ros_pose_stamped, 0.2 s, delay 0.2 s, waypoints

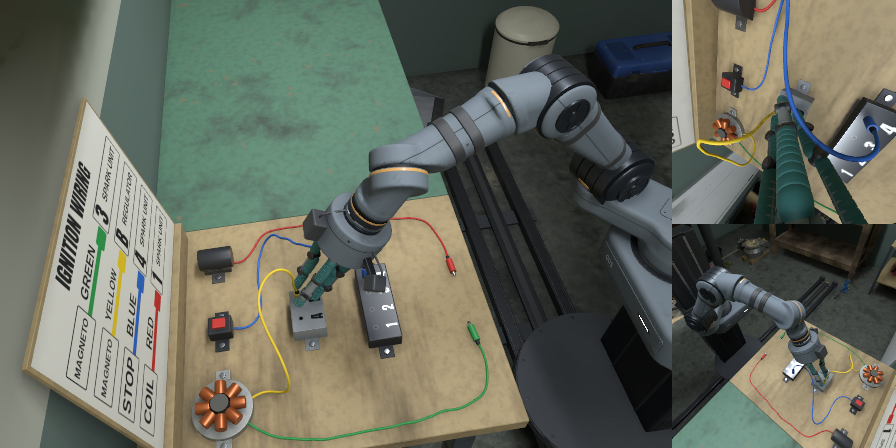R 712 -11 62, 50 -1 -87, -44 -86 -25, 25. Base. Camera 693 508 870, -5 -63 -78, -99 14 -5
pose: {position: {x: 0.7116, y: -0.0115, z: 0.0624}, orientation: {x: -0.933, y: 0.252, z: -0.250, w: 0.064}}
gripper: {position: 0.0252}
base: {forward: 0.0000, left: 0.0000, turn_left: 0.000}

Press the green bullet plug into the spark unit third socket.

pose: {position: {x: 0.6826, y: -0.0023, z: 0.0824}, orientation: {x: -0.954, y: 0.200, z: -0.220, w: 0.021}}
gripper: {position: 0.0293}
base: {forward: 0.0000, left: 0.0005, turn_left: 0.000}
